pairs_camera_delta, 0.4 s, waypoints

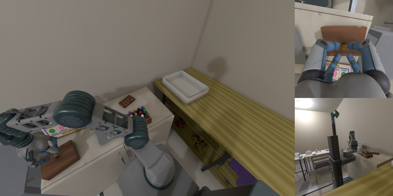R -508 293 546, 0 70 71, -100 -6 6, 34, tips 0 -26 157, 26 0 157, 0 26 157, -27 0 157. Base. Camera 710, 0 -70 -71

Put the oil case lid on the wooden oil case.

position x=+1 y=+14 z=+13 rotation rx=+0.0 ry=-0.1 rz=+0.1 grip=+1 thumb thumb_x=+0 thumb_y=+0 thumb_z=+0 index index_x=+0 index_y=+0 index_z=+0 middle middle_x=+0 middle_y=+0 middle_z=+0 ring ring_x=+0 ring_y=+0 ring_z=+0 | base forward=+0 left=+0 turn_left=+0.0
